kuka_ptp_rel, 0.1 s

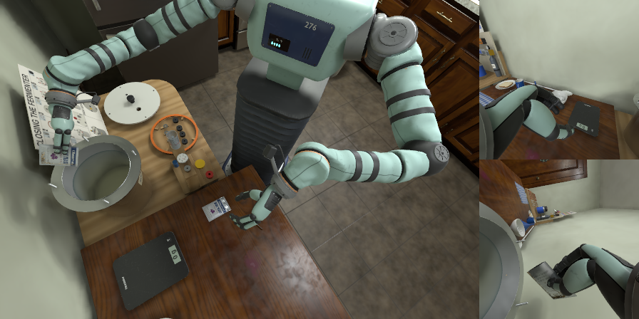R joints 32 53 -6 69 111 -49 -68, 627 -427 324, 68 -1 -73, 50 74 45, 4, tips 13 28 104, 17 44 106, 3 45 105. L joints 60 50 -55 104 57 -61 118, 561 64 349, 16 -66 -73, -97 -23 -1, 32, tips 13 -17 105, 18 -61 105, 3 -62 105. Torso joints 354. Base. Camera 686 90 868, -42 -13 -90, -44 90 7

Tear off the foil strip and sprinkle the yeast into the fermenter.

R: PTP_REL {A1 -0.86, A2 -0.07, A3 0.08, A4 1.93, A5 -1.35, A6 0.82, A7 -1.51}
R: GRIP(0.0)
L: PTP_REL {A1 0.15, A2 -0.08, A3 0.28, A4 0.02, A5 0.23, A6 -0.04, A7 0.36}
L: GRIP(31.5)
